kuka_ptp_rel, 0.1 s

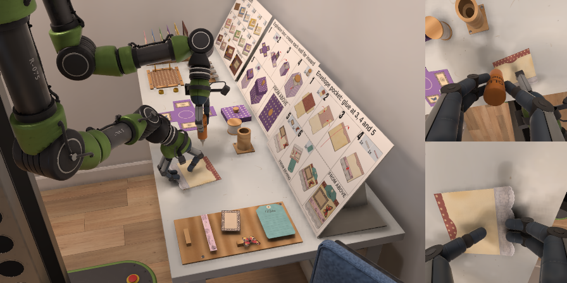R joints -54 -5 80 -46 -46 -111, 368 60 787, 14 3 -99, -97 -17 -14, 28, tips 0 -23 129, 12 22 130, -12 22 130. L joints -5 0 98 39 -105 85, 442 126 915, 1 2 -100, -31 -95 -2, 21, tips 0 20 145, 12 -18 146, -12 -18 146. Torso joints 761. Base. Camera 258 -944 1609, 16 80 -57, 98 -21 -3

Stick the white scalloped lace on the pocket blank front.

R: PTP_REL {A1 -0.05, A2 -0.14, A3 0.66, A4 0.57, A5 -0.53, A6 -0.73}
R: GRIP(28.6)
L: PTP_REL {A1 -0.01, A2 -0.03, A3 0.05, A4 0.00, A5 0.00, A6 0.01}
L: GRIP(6.2)
